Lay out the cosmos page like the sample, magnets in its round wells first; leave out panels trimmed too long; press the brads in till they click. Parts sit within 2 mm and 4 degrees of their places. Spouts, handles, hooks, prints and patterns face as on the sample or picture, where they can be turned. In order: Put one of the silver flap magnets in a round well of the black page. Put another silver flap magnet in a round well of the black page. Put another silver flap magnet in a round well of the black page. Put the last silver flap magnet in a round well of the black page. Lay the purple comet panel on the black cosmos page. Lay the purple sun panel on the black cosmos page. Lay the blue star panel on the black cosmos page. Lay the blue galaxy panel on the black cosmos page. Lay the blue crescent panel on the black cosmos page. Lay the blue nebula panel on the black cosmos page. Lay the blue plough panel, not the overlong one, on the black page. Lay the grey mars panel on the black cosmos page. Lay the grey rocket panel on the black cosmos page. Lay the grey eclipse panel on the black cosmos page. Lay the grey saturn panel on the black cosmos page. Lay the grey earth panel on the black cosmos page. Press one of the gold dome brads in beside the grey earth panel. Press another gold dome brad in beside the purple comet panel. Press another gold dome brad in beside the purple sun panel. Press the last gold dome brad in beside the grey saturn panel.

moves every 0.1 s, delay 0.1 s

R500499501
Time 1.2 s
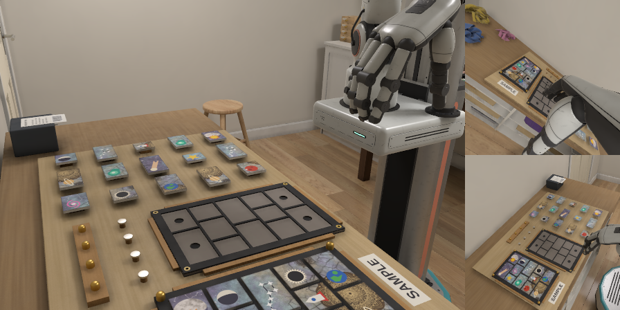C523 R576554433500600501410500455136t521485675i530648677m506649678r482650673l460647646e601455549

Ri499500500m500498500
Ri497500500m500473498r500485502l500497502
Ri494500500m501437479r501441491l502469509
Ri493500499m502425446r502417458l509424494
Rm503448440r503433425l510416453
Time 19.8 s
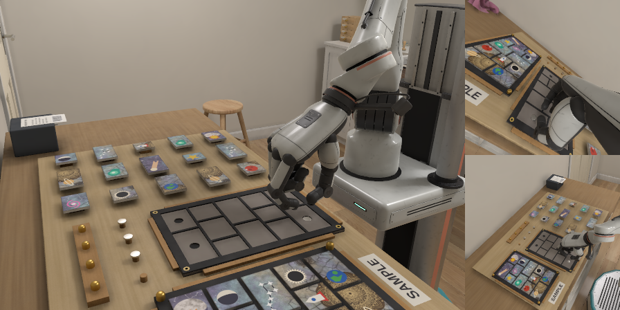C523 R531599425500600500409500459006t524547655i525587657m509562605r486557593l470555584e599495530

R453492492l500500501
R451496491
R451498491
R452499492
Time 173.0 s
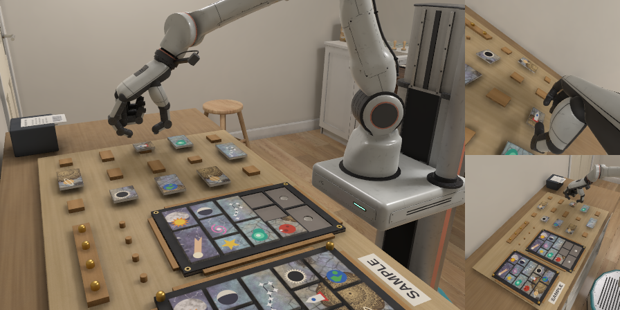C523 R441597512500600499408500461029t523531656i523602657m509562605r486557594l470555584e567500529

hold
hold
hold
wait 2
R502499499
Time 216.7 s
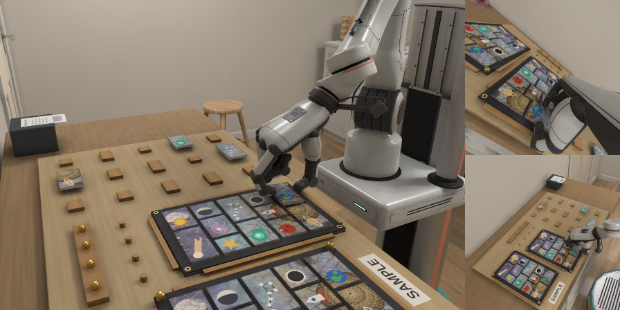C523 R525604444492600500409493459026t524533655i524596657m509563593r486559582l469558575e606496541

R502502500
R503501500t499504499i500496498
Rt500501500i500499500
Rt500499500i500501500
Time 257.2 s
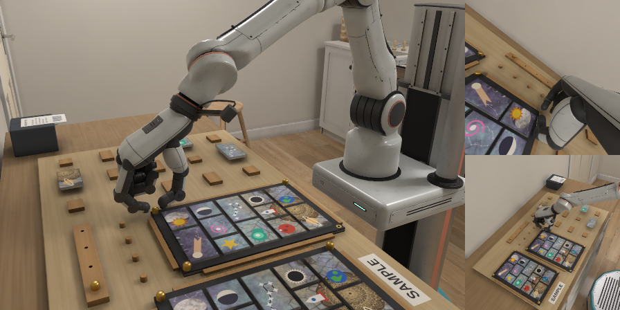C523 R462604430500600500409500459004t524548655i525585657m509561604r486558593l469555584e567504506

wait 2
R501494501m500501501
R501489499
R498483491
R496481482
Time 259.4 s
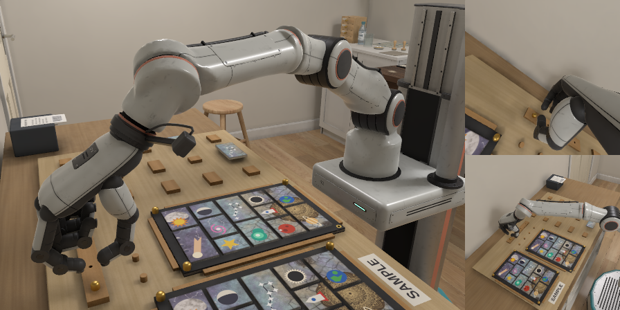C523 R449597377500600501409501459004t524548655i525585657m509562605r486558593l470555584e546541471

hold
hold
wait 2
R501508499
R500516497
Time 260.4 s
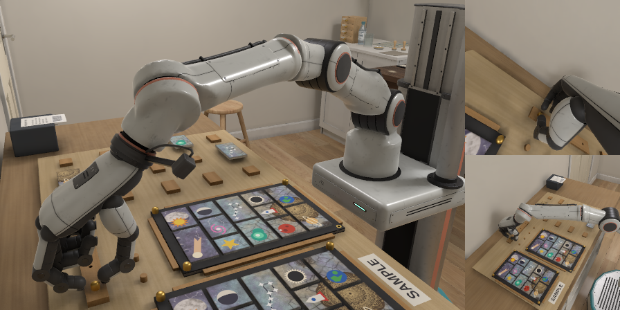C523 R448604375500600501409501459004t524548655i525585657m509562605r486558593l470555584e546542470

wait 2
Rt500505500i500495500
hold
Rt500504500i500494500
Rt500503500i501494500
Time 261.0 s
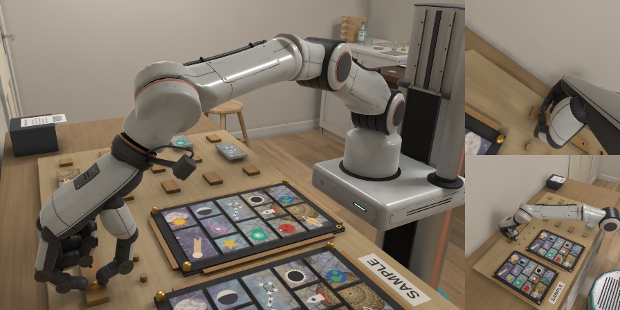C523 R449604375500600500409500459000t524552655i525582657m509562605r486558593l470555584e546542470

Rt500498500i501494500
Rt501501499i501498498
Rt501506496i501495496m500500497r500500497l500501498
Rt501511495i501493495m500499495r500500496l501501496
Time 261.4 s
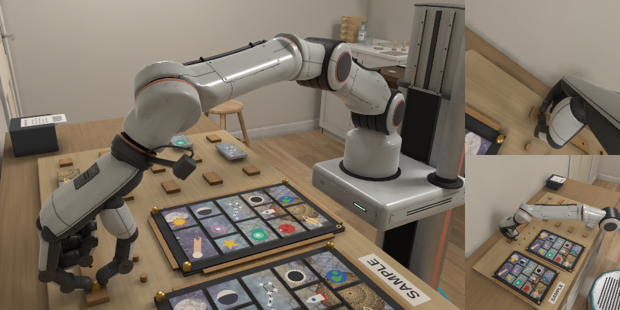C523 R448604375500600500409500459000t524551655i526578657m509562605r486558593l470555584e546542470

Rt501511495i501491495m500500495r500500496
Rt502512495i502490495m500500495r500500496l501501496
Rm500500496r500501496l501501497
Rm500500496r500501496l501501497
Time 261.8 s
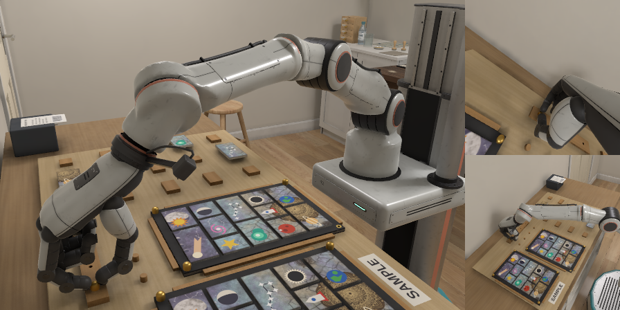C523 R448604375500600500409500459000t524552655i526579657m509562599r486558589l470556580e546542470

Rm500500496r500501496l500501497
R501497501m500500496r500501496l500501497
R501492501m500500496r500501496l500501497
R505485503m500501496r500501496l500501497
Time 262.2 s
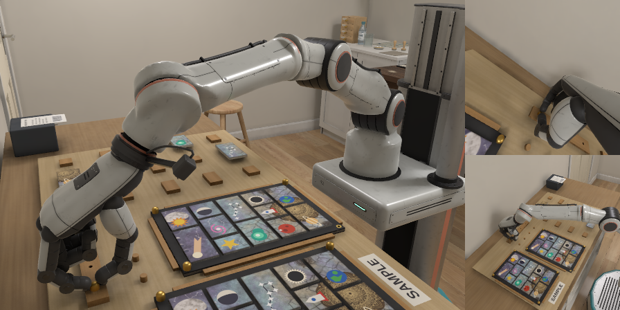C523 R449604375500600500409500459000t524553655i527579657m509562594r486559583l470558575e546542470

R512477507
R521477511m500502498r499502498
R529484515
R535491517
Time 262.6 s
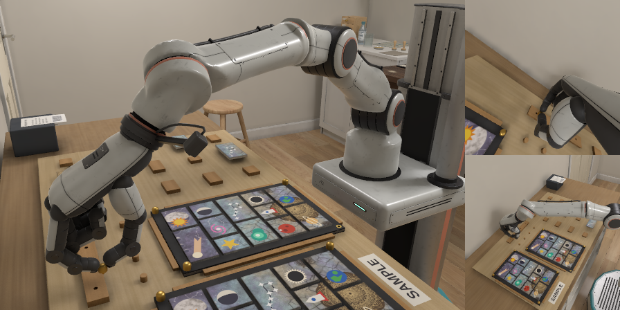C523 R453596377500600500409500459000t524553655i527579657m509563590r486560580l469559572e550534474

R541494519
R545497521
R546499523
R546499522
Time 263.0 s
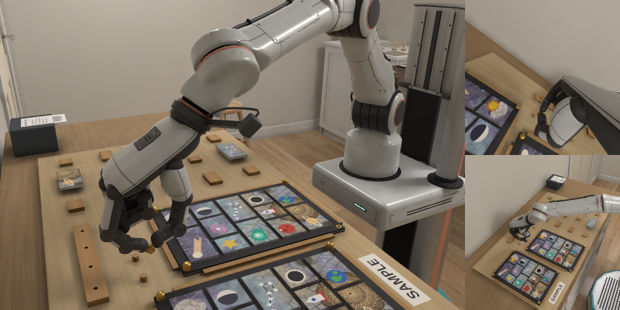C523 R471594385499600499409499459000t524553655i527579657m509564589r485561579l469559572e563516484

R547499522
R546499521
R546499522
R547499522
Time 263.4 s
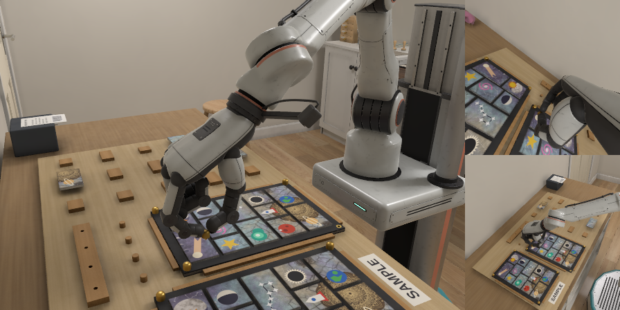C523 R490594394499600499409499459000t524553655i527579657m509564589r485561579l469559572e576504496

R546499522
R545500521
R545500521
R546499522
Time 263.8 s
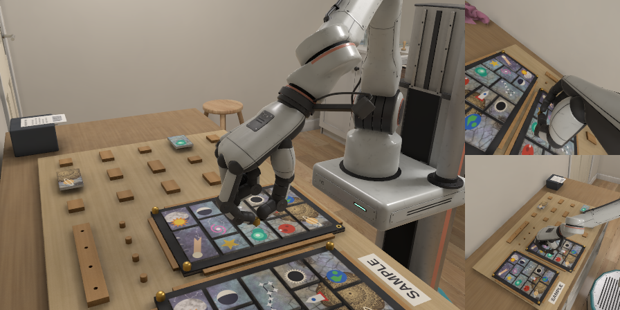C523 R511594403499600499409499459000t524553655i527579657m509564589r485561579l469559572e587498508

R547499522
R545500521
R541503519
R536505516
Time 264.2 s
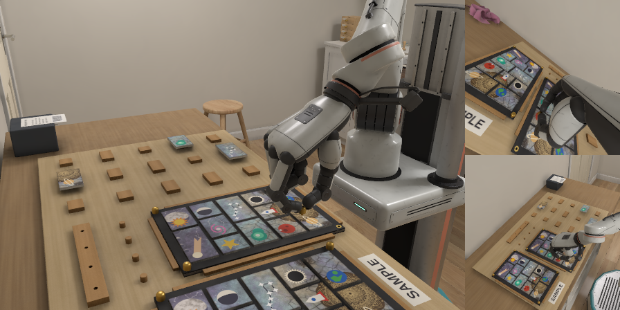C523 R531594413499600499409499459000t524553655i527579657m509564589r485561579l469559572e595495522

R529508513
R522509510
R514510506
R507510504
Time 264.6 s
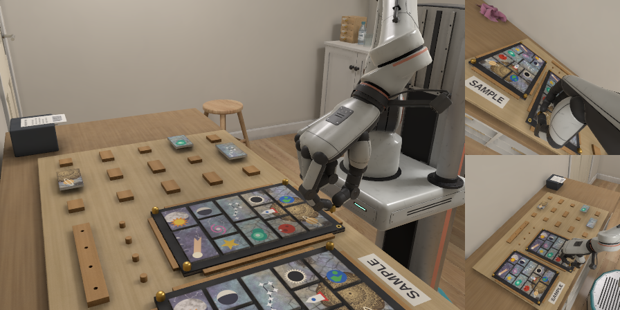C523 R544597418499600500409499459000t524553655i527579657m509564589r485561579l469559572e598495529

R502507502
R500503501
hold
hold
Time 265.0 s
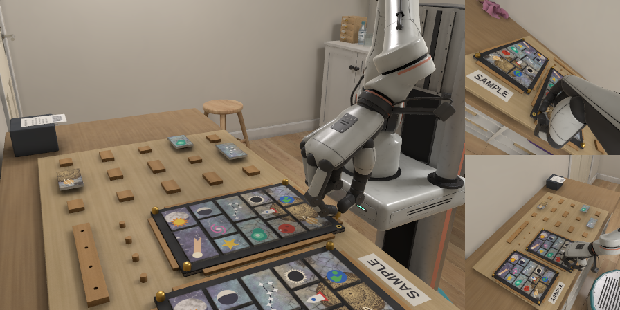C523 R546600419500600500409500459000t524553655i527579657m509564589r485561579l469559572e598495529

hold
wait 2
R499500501
hold
hold
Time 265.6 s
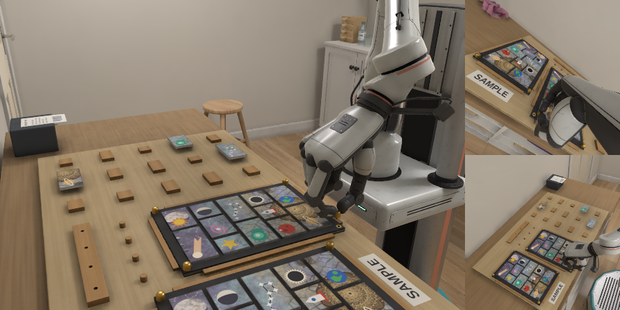C523 R545601419500600500409500459000t524553655i527579657m509564589r485561579l469559572e598495529

Rt503511494
hold
hold
hold
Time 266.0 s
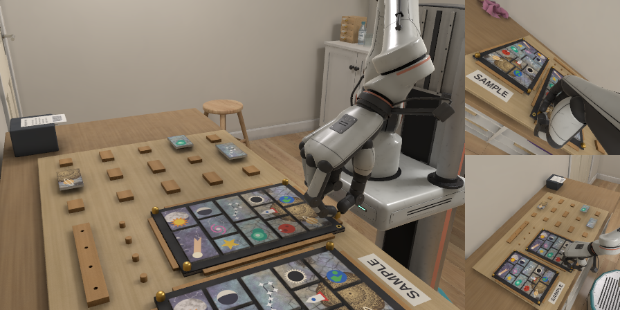C523 R545601419500600500409500459000t525552655i527579657m509564589r485561579l469559572e598495529

hold
hold
R502503497
R503506494
R502506495
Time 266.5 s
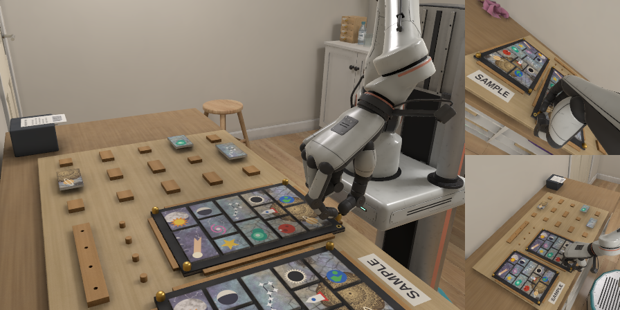C523 R546602418500600500409500459000t525552655i527579657m509564589r485561579l469559572e598495528

R501504499
R500503501
R500502501
hold
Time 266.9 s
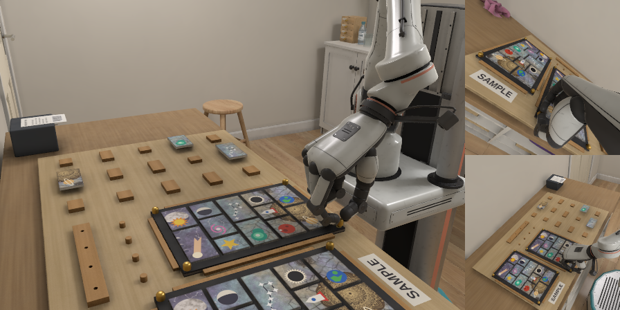C523 R547603417500600500409500459000t525552655i527579657m509564589r485561579l469559572e597495526

hold
R499499501
R500497502
R500496502
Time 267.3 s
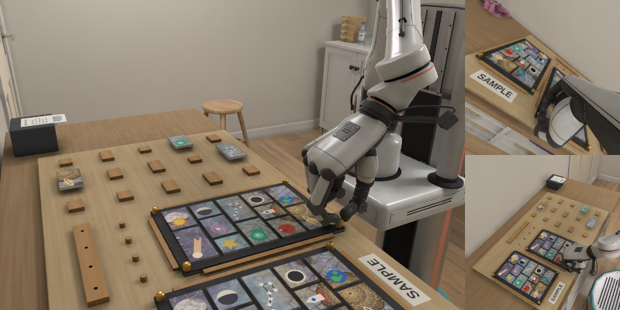C523 R546603417500600500409500459000t525552655i527579657m509564589r485561579l469559572e597495526

R500498502
R500501502
R500502502
R500502501
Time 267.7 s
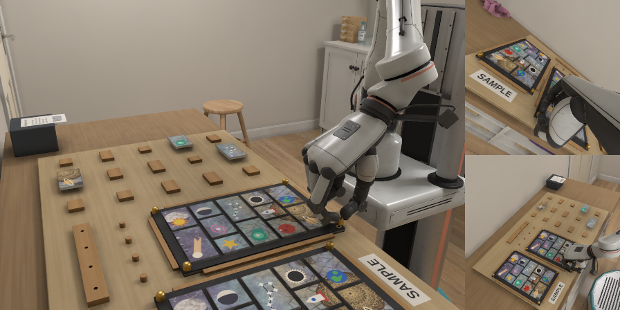C523 R547603417500600500409500459000t525552655i527579657m509564589r485561579l469559572e598495526

R500502501
hold
hold
R499499501
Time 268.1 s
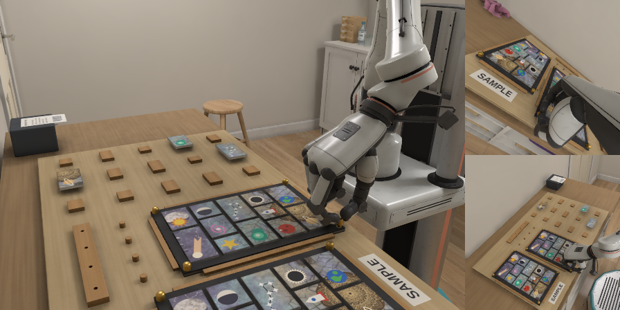C523 R547603417500600500409500459000t525553655i527579657m509564589r485561579l469559572e598495526

R500497501
R500496500
R501497499
R501501499
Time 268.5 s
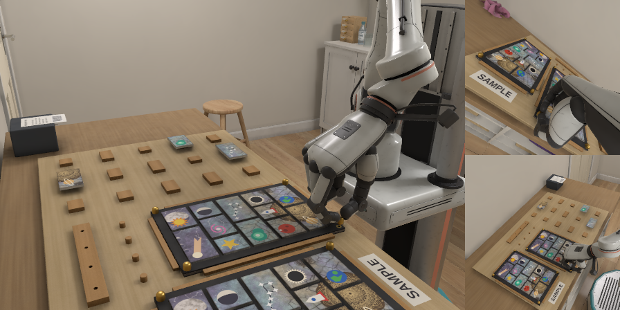C523 R547602417500600500409500459000t525553655i527579657m509564589r485561579l469559572e598495526

R500503500
R500503501
hold
R500502502
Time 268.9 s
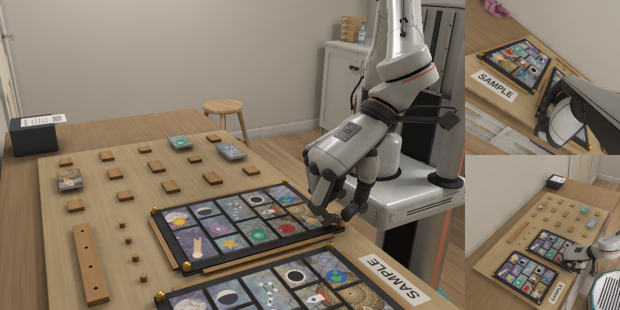C523 R547603417500600500409500459000t525553655i527579657m509564589r485561579l469559572e597495525

hold
hold
R500499501
R500497502
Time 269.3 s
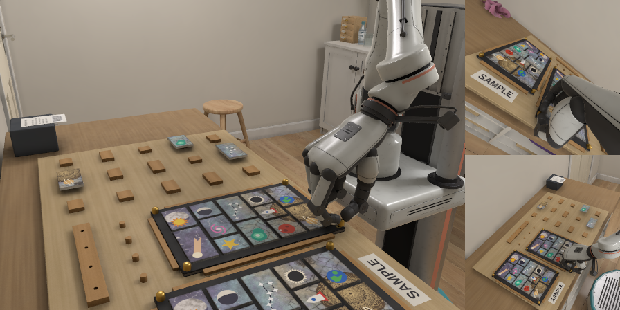C523 R547603417500600500409500459000t525553655i527579657m509564589r485561579l469559572e597495526

R498496502
R497498502
R497501501
R499502501
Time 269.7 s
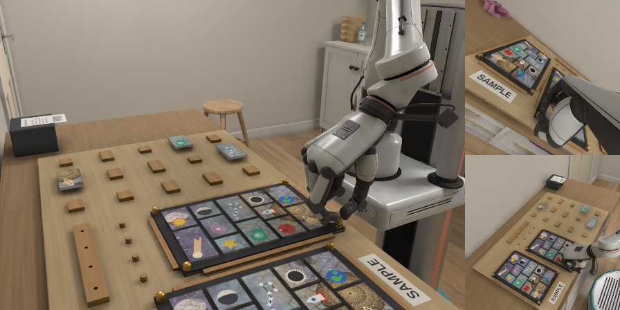C523 R546603417500600500409500459000t525553655i527579657m509564589r485561579l469559572e598495526

R500502501
R500502501
hold
hold
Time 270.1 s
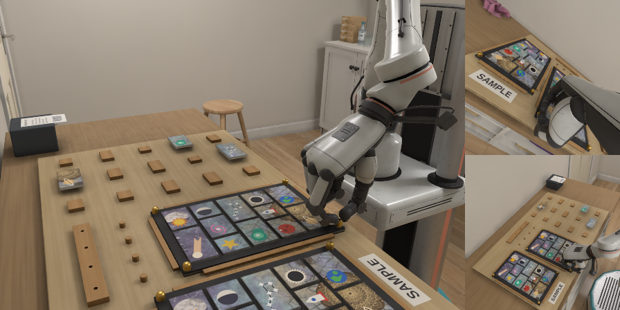C523 R546603417500600500409500459000t525552655i527579657m509564589r485561579l469559572e597495525

R499498501
R499496501
R500496500
R501498499
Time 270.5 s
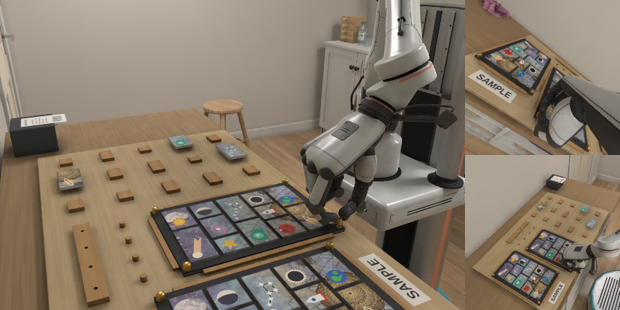C523 R546603417500600500409500459000t525553655i527579657m509564589r485561579l469559572e597495526

R501501500
R500502501
R500502501
R500502501
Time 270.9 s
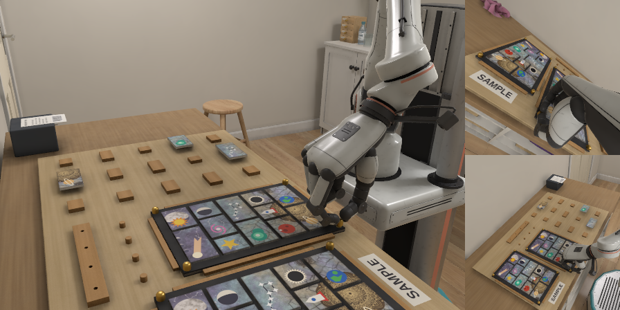C523 R546603417500600500409500459000t525553655i527579657m509564589r485561579l469559572e597495525

hold
hold
hold
R500501502
R501501502
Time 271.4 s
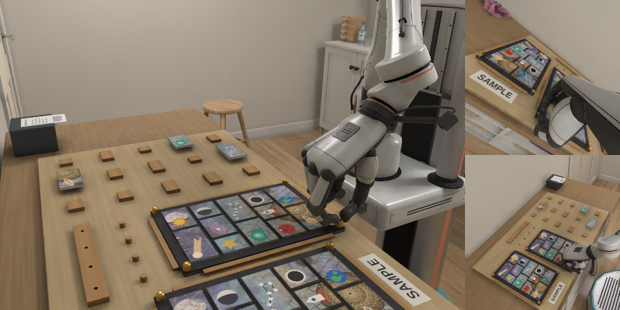C523 R546603416500600500409500459000t525553655i527579657m509564589r485561579l469559572e597495525

R501501503
hold
R501501502
R501501502
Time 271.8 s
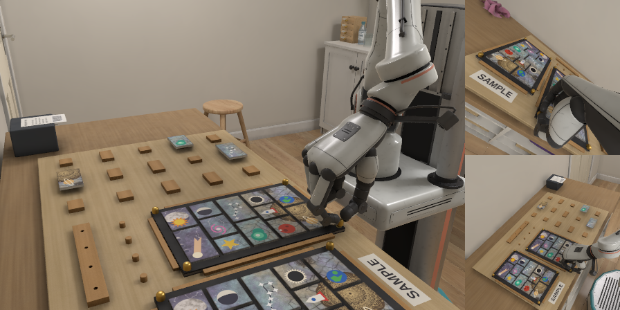C523 R547603417500600500409500459000t525553655i527579657m509564589r485561579l469559572e597495526

hold
hold
hold
R500498502
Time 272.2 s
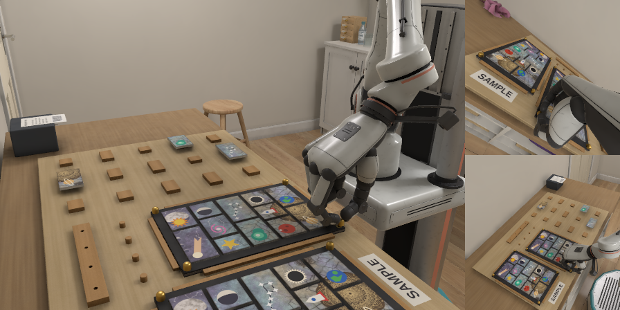C523 R547603417500600500409500459000t525553655i527579657m509564589r485561579l469559572e598495526

R499497502
R498497501
R498498501
R498500502
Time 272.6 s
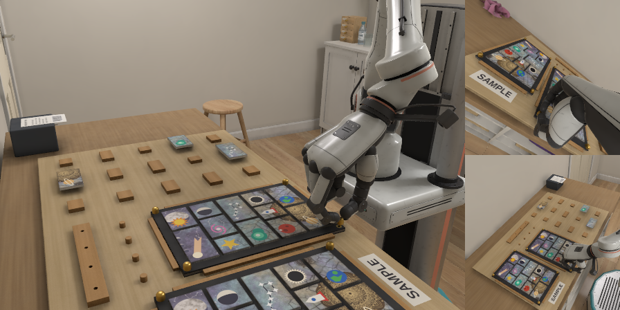C523 R546603417500600500409500459000t525553655i527579657m509564589r485561579l469559572e598495526

R499502502
R500503501
R500502501
R500501501
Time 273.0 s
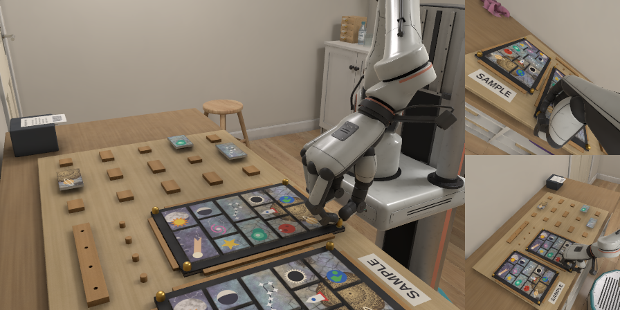C523 R546603417500600500409500459000t525553655i527579657m509564589r485561579l469559572e597495526

hold
hold
hold
hold
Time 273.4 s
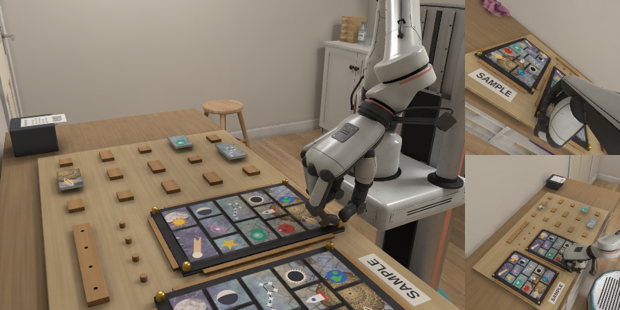C523 R546604417500600500409500459000t525553655i527579657m509564589r485561579l469559572e597495526

R500500501t501508496i501492495
Rt500503499i500497499
Rt500499500i500501500
Rt500498500i500502500
Rt500497500i500503500
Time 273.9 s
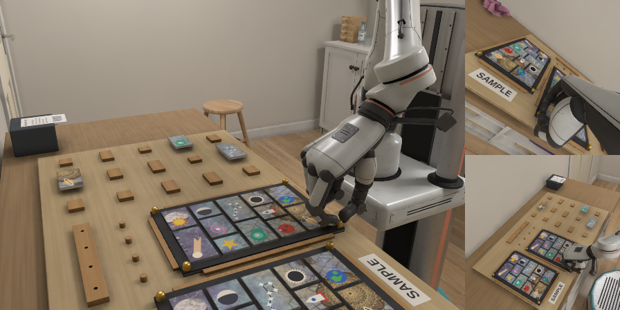C523 R546604417500600500409500459000t525552655i526579657m509564589r485561579l469559572e597495526

Rt500499500m500500501r500500501l500500501
Rt500501500i500502500m500499507r500497504l500499502
Rm500497511r500497509l501497507
Rt499501500i499500499m500498511r500500506l501498504
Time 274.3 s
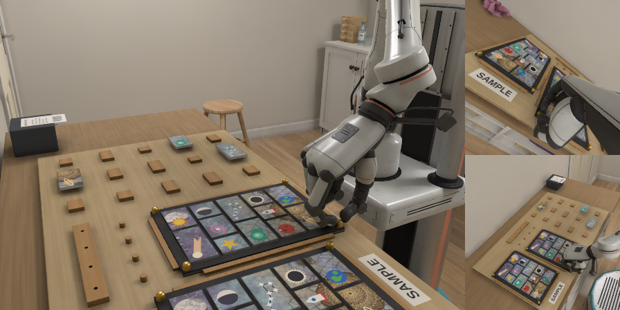C523 R546604417500600500409500459001t525551655i526582657m509564592r486560581l468559573e597495526

Rm500500508r500500504l501498507
Rm500500503r500500503l501499506
Rm500500503
R500500500r500500503
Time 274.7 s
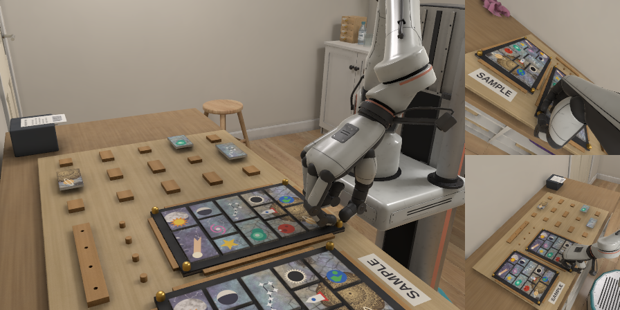C523 R546604417500600500409500459000t524552655i526582657m509562603r486558589l469555582e597495526

R501500499t500503500i500497500r500499504l500500501
Rt500505500i501495500
R500499500i501495500
Rt500500499i500499499
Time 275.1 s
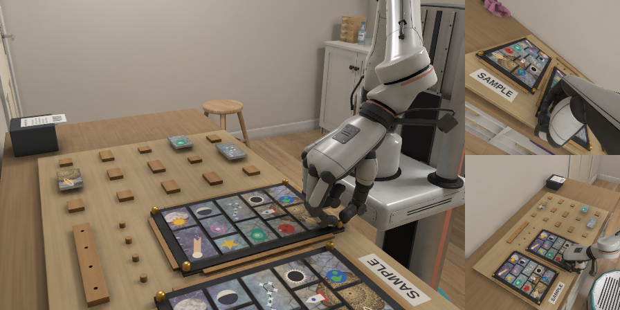C523 R546604417500600501409500459000t524553655i526580657m509561605r486557593l469555584e597495525

Rt501504497i500496497m500501499r500500498l501500499
Rt501508495i501493495m500500495r500500496l501501496
Rt502511495i502490495r500500496
Rm500500495r500500496l501501496
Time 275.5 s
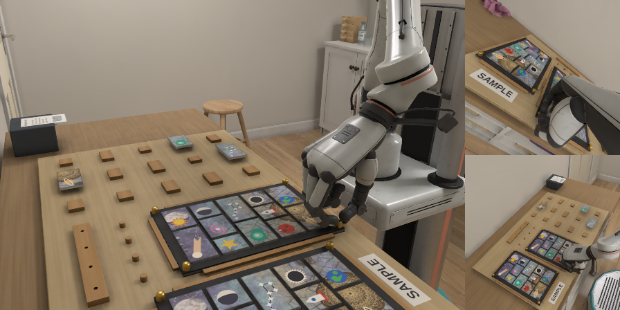C523 R546604417500600500409500459000t524553655i526580657m509562603r486557592l470556583e597495525

Rm500500495r500500496l501501497
Rr500501496l501501497
Rm500500496r500501496l500501497
Rt502514493i502488493m500500496r500501496l500501497
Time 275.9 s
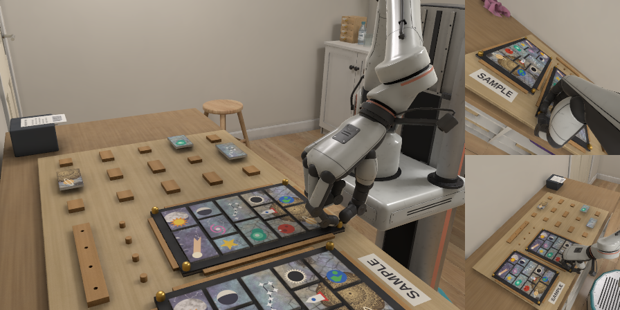C523 R546604417500600500409500459000t524553655i526580657m509562596r486557586l470557578e597495525

R500501501t503523487i504479487m500501496l500501497
R500503501t505529482i506474482m500501497r499501497
R500505501t505530482i506473482m500501497r499502498l500501498
R501506501m500501498r500502498
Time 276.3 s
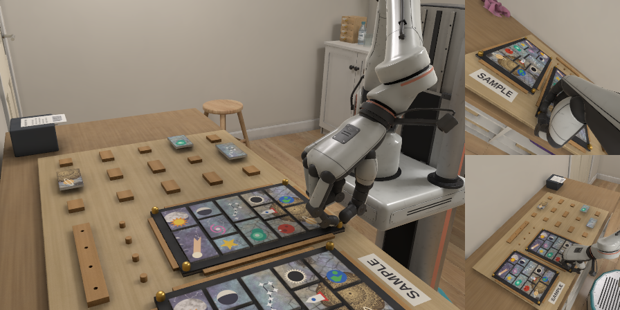C523 R546604417500600500409500459000t524553655i526580657m509563592r486558582l469559574e597495525

Rr500502498
R500506502501500499500l500500499
hold
hold
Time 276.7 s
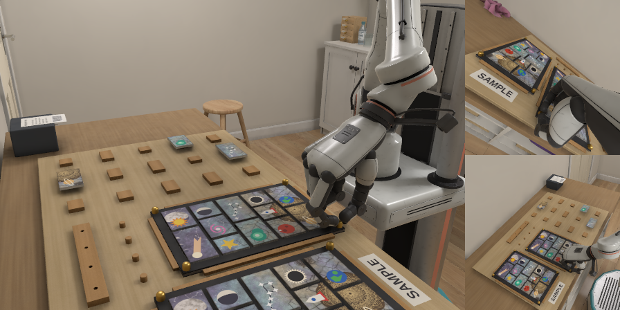C523 R546604417500600500409500459000t524553655i526580657m509564590r486561580l469559573e597495525

R500508502501500500500
R501510502
R501511503
R501513503
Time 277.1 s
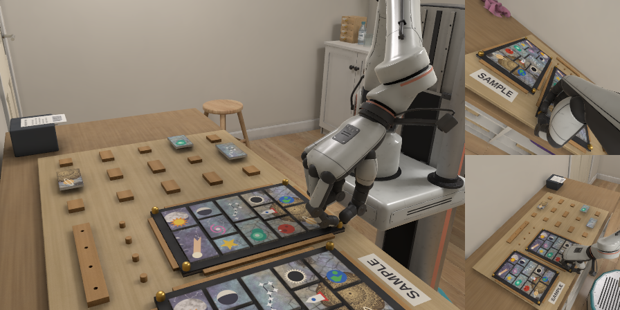C523 R547604417500600500409500459000t524553655i526580657m509564590r486561580l468559572e597495525

hold
hold
hold
R500505501
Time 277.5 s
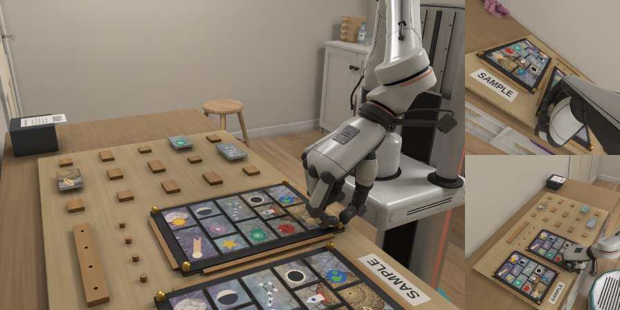C523 R547605417500600500409500459000t524553655i526580656m509564590r486561580l468559572e597495525

R500499500t503523487i504478487
R500498500t501508496i502492496
Rt500499500i499500500
Rt500498499i499502499
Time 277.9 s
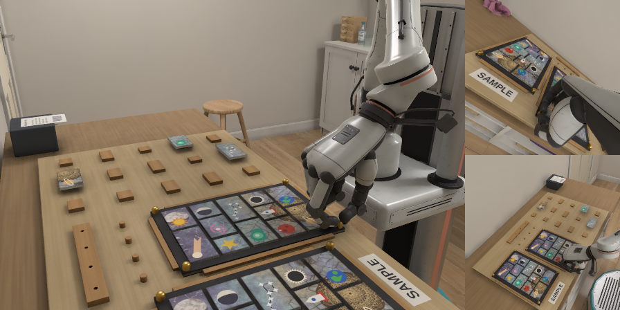C523 R546604417500600501409501459000t525553655i527580657m509564590r486561580l468559572e597495525

Rt500497499
Rt500497500i500504500m500500501r500500501l500500501
Rm500499507r500497504l500499502
Rm500499508r500497509l501497507
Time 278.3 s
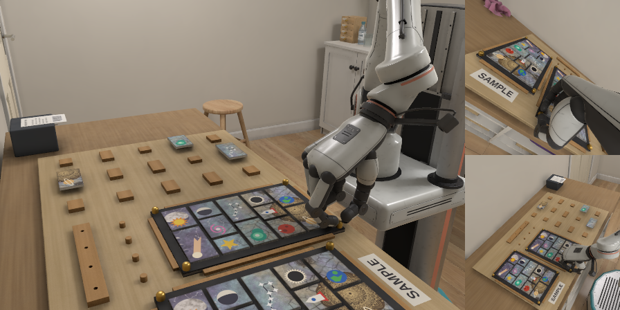C523 R547604417500600501409501459001t524550654i526582656m509564590r486561580l468559572e597495525

Rt500499500i499501500m499500509r500500506l501498504
Rm499500508r500499504l501498507
Rm500500503r500500503l501499506
Rm500500503
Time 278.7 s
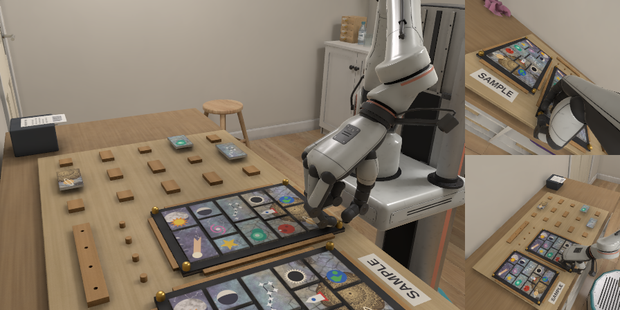C523 R547604417500600501409501459003t524549655i525585657m509562601r486558588l469556579e597495525

Rm500500503r500500503
Rr500500503l501500501
R500495501m500500502
R499489501t500497500i500502500r500499502
